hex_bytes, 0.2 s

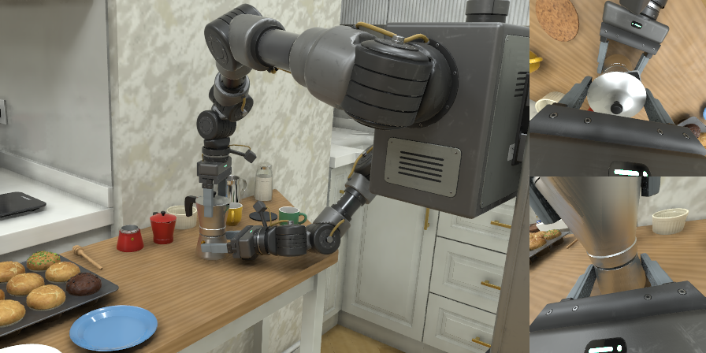R -111 488 1218, -93 18 32, 32 -1 95, 78. L -108 393 1218, 0 100 0, -25 0 -97, 88. Base. Camera 522, 1 25 97, 100 -4 0

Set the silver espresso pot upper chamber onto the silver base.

80080080080080080060B7FD81E7F67FD7FFBF24B0800800800
